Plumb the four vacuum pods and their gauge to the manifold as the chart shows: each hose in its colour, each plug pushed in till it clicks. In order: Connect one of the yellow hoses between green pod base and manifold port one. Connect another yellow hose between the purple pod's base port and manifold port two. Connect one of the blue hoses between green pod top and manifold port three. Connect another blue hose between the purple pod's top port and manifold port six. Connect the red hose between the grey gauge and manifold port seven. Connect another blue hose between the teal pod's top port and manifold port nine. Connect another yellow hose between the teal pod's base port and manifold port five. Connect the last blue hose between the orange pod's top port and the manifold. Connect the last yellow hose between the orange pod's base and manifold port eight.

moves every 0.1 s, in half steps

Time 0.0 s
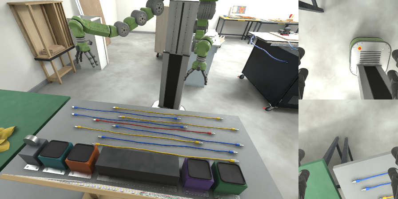C538 R389606493500600500592500462126t518426647i518574647m482574647r482426647e450555538 L589624472500600500408500538126t518574647i518426647m482426647r482574647e604584544

R504498502 L503500501
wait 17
R506498503 L503500498500498500500t500499500i500501500m500501500r500499500
R517502506t500506500i500494500m500494500r500506500 L506506483500490500500t500494500i500506500m500506500r500494500
R534510510t500512500i500489500m500489500r500511500 L509516460500478500500t500488500i500512500m500512500r500488500
R557522518t500511500i500489500m500489500r500511500 L514528432500460500500t500489500i500511500m500511500r500489500
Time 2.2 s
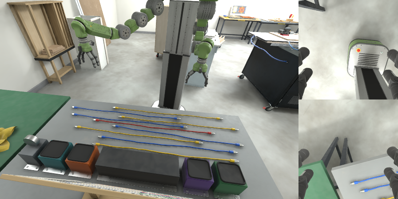C538 R392607494500600500592500462118t518433647i518567647m482567647r482433647e453560539 L590626468500600501405500531118t518567647i518433647m482433647r482567647e603586540

R577532525t500509499i500490499m500490499r500510499 L521536416498444501500t500491500i500511500m500511500r500489500
R586536529t500506500i500489500m500489500r500511500 L530534436498432501500t500494500i500511500m500511500r500489500
R584536530t500505500i500489500m500489500r500511500 L538526466498426501500t500495500i500511500m500511500r500489500
R579534528t500505500i500488500m500488500r500512500 L540520493497428499500t500495500i500511500m500511500r500489500
R573530527t500507500i500489497m500489497r500511497 L541514506497434499500t500493500i500511497m500511497r500489497
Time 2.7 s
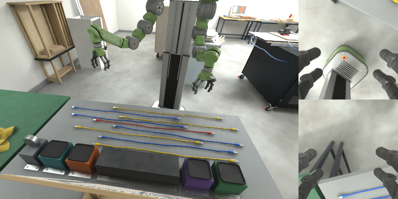C538 R413617501499600500592500462086t518446647i518548647m482548647r482452647e467582547 L598634455500600501406500467086t518554647i518452647m482452647r482548647e603591529

R573530530t500508499i500489492m500489492r500511492 L542512513497434499500t500492499i500511492m500511492r500489492
R577534529t500508500i500487486m500487486r500513486 L545516513500426500500t500492500i500512487m500512487r500488487
R583538528t500509497i500488487m500488487r500512487 L546520512500420500500t500491496i500512487m500512487r500488487
R586538529t500509493i500489492m500489492r500511492e569528543 L548520511500418500500t500491493i500511492m500511492r500489492
R588540528t500509490i500490497m500490497r500510497 L548518511499418498500t500491490i500510496m500510496r500490496
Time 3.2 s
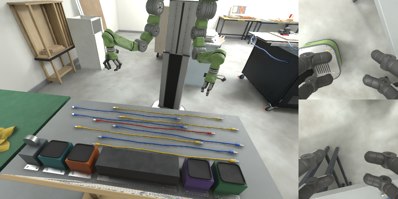C538 R434626509499600500592500462052t518460641i518528631m482528631r482472631e485590558 L610639458499600500449500414052t518539641i518471631m482471631r482529631e606596532

R587540530t500511487i500494499m500494499r500506499 L549516513499418498500t500489488i500506499m500506499r500494499
R585540531t500511491i500495500m500495500r500505500 L550518515500418500500t500489491i500506499m500506499r500494499
R585540531t500509495i500495500m500495500r500505500 L549518513500418500500t500492495i500505500m500505500r500495500
R586540529t500506499i500495500m500495500r500505500 L546518512502418499500t500494499i500505500m500505500r500495500
R584540530t500505500e532518528 L547518514502418499500t500495500e506498506
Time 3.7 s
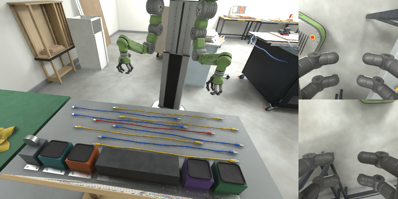C538 R454635516499600500592500462031t518474631i518521631m482521631r482479631e502599571 L621643461499600500514500401031t518526631i518479631m482479631r482521631e607599534

R584538530t500507500 L549518513499418498500t500493500
R584540530t500505499i500495498m500495498r500505498 L549518513499418498500t500496498i500505498m500505498r500495498
R585540531t500501500i500499500m500500499r500501500 L547516514499418498500t500499500i500501500m500501500r500499500
R584538530t500500499i500498499m500498499r500502499 L546516512500418500500t500499499i500502499m500502499r500498499
R574534529t500501500i500502501m500502501r500498501 L541516511500426500500t500498501i500498501m500498501r500502501
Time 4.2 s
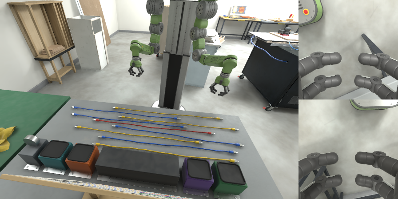C538 R476646523499600500592501462022t518480630i518517630m482517630r482483630e515604587 L634648464500600500578500437022t518521630i518483630m482483630r482517630e609600535

R557526522 L531512510502444499500
R536516514 L520506507501464497500
R516508507 L509502504
hold
L498498501500500500500
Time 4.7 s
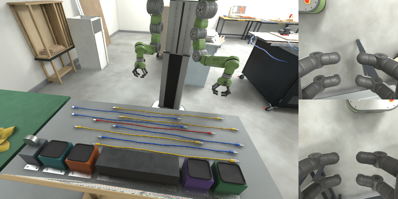C538 R485650527500600500592500462022t518481630i518519631m482519630r482481631e518604594 L639650465500600500593500462021t518519631i518481631m482481631r482519631e610601535

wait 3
L500498504
hold
R499498503
hold
hold
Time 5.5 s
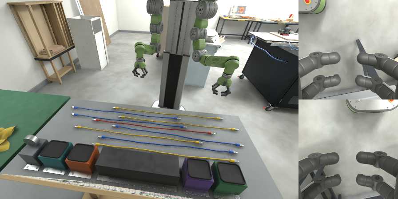C538 R485649527500600500592500462022t518481630i518519631m482519630r482481631e518604594 L639650465500600500593500462021t518519631i518481631m482481631r482519631e610601535

hold
B503500501
B508498503
B515497505
B521496507
B528495509
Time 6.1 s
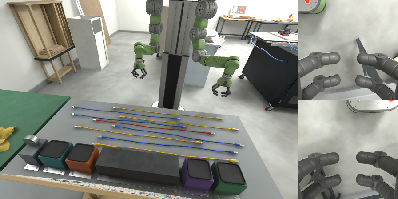C538 R484649523500600500593500463022t518481630i518519631m482519630r482481631e515604589 L638650463500600500593500463021t518519631i518481631m482481631r482519631e607601531

R498502497 B535493511
B541492513
B546492515
B550491516
B554490517
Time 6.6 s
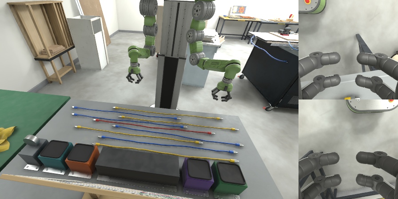C538 R474649498500600500595500468022t518481630i518519631m482519630r482481631e503604567 L632650447500600500595500468021t518519631i518481631m482481631r482519631e598601514

B557490519
B560490520
B562489520
B563488520
B563488520
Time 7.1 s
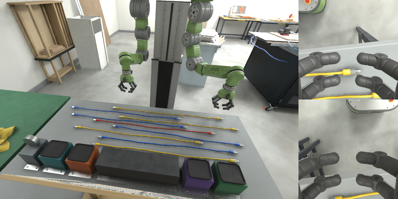C538 R464649464500600500597500475022t518481630i518519631m482519630r482481631e488604535 L624650424500600500597500475021t518519631i518481631m482481631r482519631e586601489

B563489520
B562489520
B560489520
B557490519
B554491518
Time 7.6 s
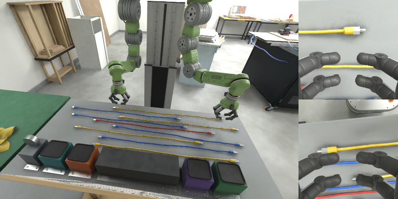C538 R456650429500600500598500482022t518481630i518519631m482519630r482481631e474604502 L619650401500600501598500482021t518519631i518481631m482481631r482519631e576601463

B550491516
B545491514
B539492513
B534494511
B528495509
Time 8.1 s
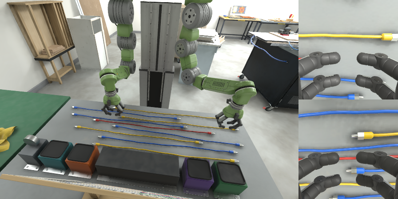C538 R451650404500600500599500487022t518481630i518519631m482519630r482481631e466604478 L616650384500600501599500487021t518519631i518481631m482481631r482519631e570601445

B521496507
B514497505
B507499502
hold
hold
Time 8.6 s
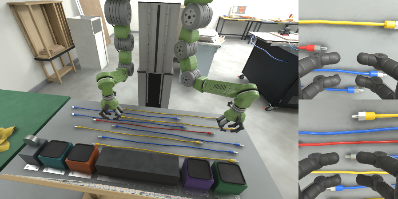C538 R450650397500600500599500488022t518481630i518519631m482519630r482481631e464604471 L615650379500600501599500489021t518519631i518481631m482481631r482519631e568601439

hold
hold
hold
R492504479504502500500 L492504479504500500500
R486510455509504499500 L484508456509500499500
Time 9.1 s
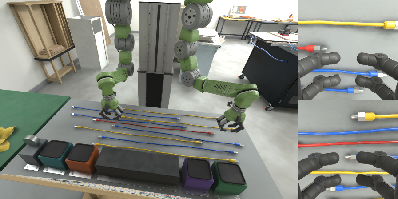C538 R451650397500600501599500488022t518481630i518519631m482519630r482481631e464604469 L615650379500600501599500489021t518519631i518481631m482481631r482519631e569601438

R476516424517506497500 L476514424515500498500
R469522398521506497500 L469520398521502497500
R467524387521506497500 L466522386521502497500
R469526391519506496500 L468524389517500497500
R476528410510504497500 L474524407510500497500
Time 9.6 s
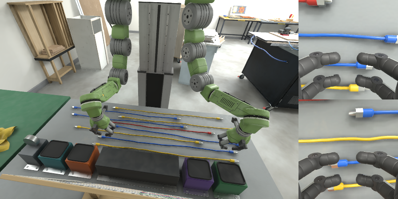C538 R443656371503598519598500482022t518481630i518519631m482519630r482481631e457601435 L608656353502598519599500488021t518519631i518481631m482481631r482519631e576594413

R481528432502502499500 L481526428
R489532460 L491530457498500501500
R495532480 L497532479
R499526498 L500526496
R501516509 L501516506497500499500
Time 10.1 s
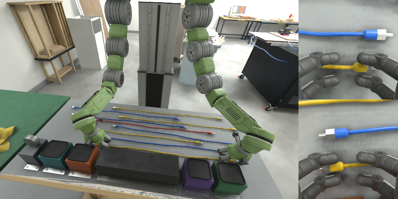C538 R441663360504598521598500481022t518481630i518519631m482519630r482481631e454597423 L605663342502598522599500488021t518519631i518481631m482481631r482519631e578587400

R501510522 L502508520
R504502530 L504500530
R504494530500500500500 L502494531
R503486521500502500500 L500486523
R503474510500508500500 L498476513500494500500
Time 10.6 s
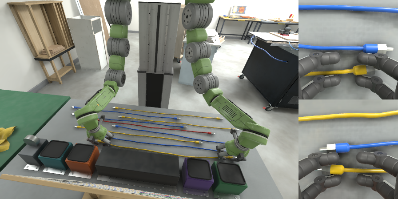C538 R442664366504598520598500481022t518481630i518519631m482519630r482481631e455599429 L606664347503598520599500488021t518519631i518481631m482481631r482519631e577591406

R506468503498516501500 L493468504498484501500
R515472498497534502500 L485470502496466500500
R524480498494550501500 L475478505493450500500
R528486500494560501500 L472484507493440500500
R530488499493564504500 L469488506493436500500
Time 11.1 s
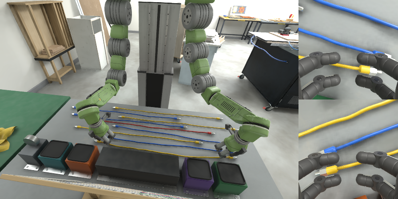C538 R447658365508599514586500449022t518481630i518519631m482519630r482481631e457601432 L601658348497599516598500521021t518519631i518481631m482481631r482519631e575593410

R530490499494566506500 L467488507492434498500
R530490496494566506500 L467490507493434495500
R530490496494566506500 L466490506493434495500
R531490498495566507500 L466490506493434495500
R531490498495566507500 L467490507494434494500
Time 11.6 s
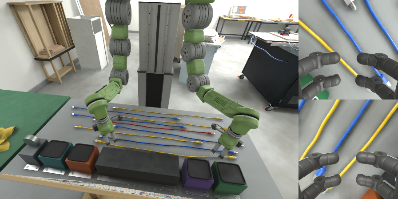C538 R455655364507600504542500409022t518481630i518519631m482519630r482481631e460603438 L593655348495600506568500573021t518519631i518481631m482481631r482519631e571598418

R533490497498564508500 L467490507494434494500
R532490495498564508500 L468490505496436493500
R530490496500562507500 L468490505497438495500
R522492499499550505500 L474492503497452495500
R516494500500534504500 L482494506500466496500
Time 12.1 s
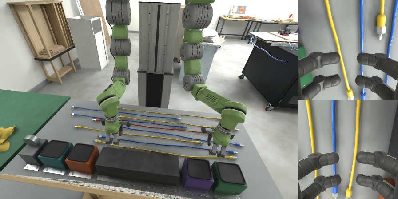C538 R462653363501600500489500401022t518481630i518519631m482519630r482481631e462603439 L585653349499600500520500598021t518519631i518481631m482481631r482519631e567600424

R507496500501516502500 L492496502501482497500
R503498501
hold
L499498503
L500498504498502501500
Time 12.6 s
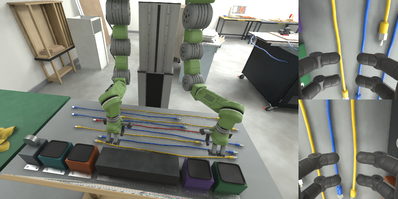C538 R464653363500600500482500402022t518481630i518519631m482519630r482481631e463603439 L584653349500600501512499599021t518519631i518481631m482481631r482519631e566601424

R494500506499490498500 L506500503499512503500
R489500509498476497500 L514500504500524504500
R482502513499458494500 L524502505501540506500
R479504515500444493500 L532502507501554506500
R475504517500436493500 L537504508504562507500
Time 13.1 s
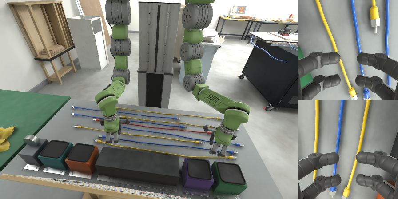C538 R460654365504600501509500400022t518481630i518519631m482519630r482481631e461603441 L589653350496600501539500592021t518519631i518481631m482481631r482519631e569600423

R472504516502434492500 L537504508504564507500
R472504516504434491500 L537504508506564506500
R473504518505434493500 L539502507506564506500
R473504518505432493500 L538502506507564505500
R475506517506432494500 L537504508506566503500
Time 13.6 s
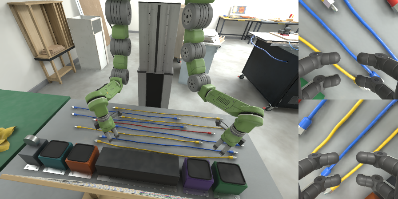C538 R454655368509599507560500420022t518481630i518519631m482519630r482481631e459603440 L598655352493599509580500560021t518519631i518481631m482481631r482519631e574597417

R474504515506434494500 L536504507506566503500
R475506517507434496500 L535504508508564502500
R475506517507434496500 L535504508507562500500
R477510516508438498500 L533510509507558500500
R481520511506454499500 L524520505506544499500
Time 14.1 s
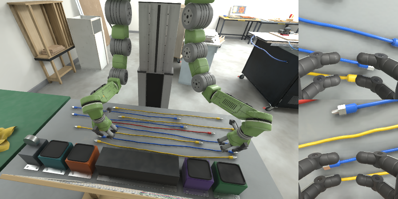C538 R447657373505598518596500472022t518481630i518519631m482519630r482481631e458601437 L608657354499598519600501502021t518519631i518481631m482481631r482519631e577593412

R489532509504470500500 L514532504504528500500
R494536506502484499500 L505536504502514499500
R499532505 L502530508
R501520518 L501518518
R503508529 L503506529
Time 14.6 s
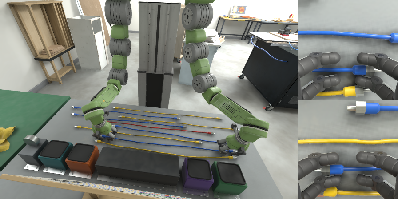C538 R446665375503598521599499487022t518481630i518519631m482519630r482481631e458602437 L611665356502598522599501488021t518519631i518481631m482481631r482519631e577594412

R504502535 L502498531
R505496532 L502494527
R503488521 L500482516500498500500
R501478506500504500500 L496472505498494501500
R504472495498516501500 L487468494497480499500
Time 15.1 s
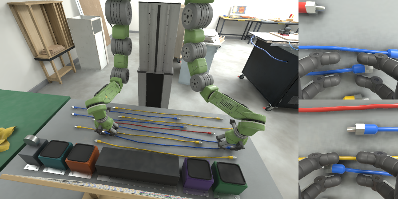C538 R447663381503598521599500486022t518481630i518519631m482519630r482481631e459603444 L611663361502598521599501490021t518519631i518481631m482481631r482519631e576596417

R510470490497530502500 L479474491496462500500
R515476486496546500500 L471480489494448501500
R519484482494558501500 L466486490493440500500
R520488479493564504500 L463490489494436497500
R522490478493566504500 L463490489494434497500
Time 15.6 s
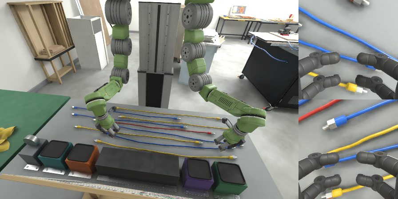C538 R451657376508599513584500446022t518481630i518519631m482519630r482481631e459603443 L603657357495599514593500536021t518519631i518481631m482481631r482519631e574597419

R522490478493568504500 L462490487492434498500
R523490480494568506500 L463490489494436497500
R525490479495566507500 L463490489493436495500
R525490479495566507500 L461490488494436494500
R524490477495568507500 L462492490494436494500
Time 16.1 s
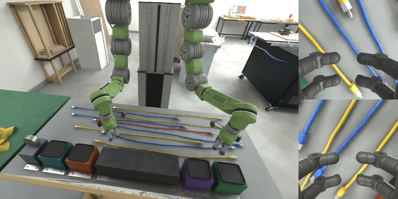C538 R457655369507600503538500407022t518481630i518519631m482519630r482481631e461604443 L593655353494600504557500582021t518519631i518481631m482481631r482519631e570599422

R522490478497568506500 L462490487496436493500
R525490479498566508500 L462490487497436495500
R523490480500562507500 L465490488497438495500
R518492483500550504500 L473492493499452494500
R510494490500534504500 L481494495500468496500
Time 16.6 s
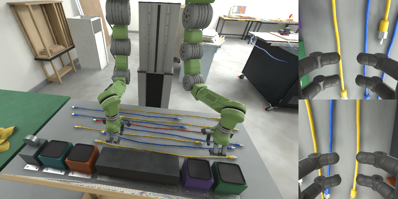C538 R463653364502600500486500401022t518481630i518519631m482519630r482481631e462603440 L585653350498600500510500599021t518519631i518481631m482481631r482519631e567601424

R505498497499516503500 L489496497499482498500
hold
L499498503
R499498503
R497498502 L503500501
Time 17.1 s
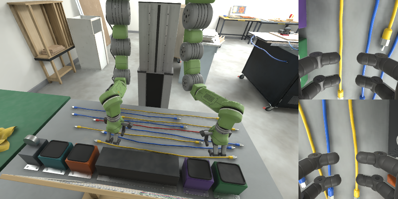C538 R464653363500600500476500403022t518481630i518519631m482519630r482481631e463603439 L583653349500600500499500600021t518519631i518481631m482481631r482519631e566601424

R485504502497500499500 L513504499498500501500
R468510505494500501500 L530510496496500500500
R447520508489500504500 L553518495493500500500
R429526509484500505500 L571526491491502501500
R423530510483500503500 L577530490491502501500
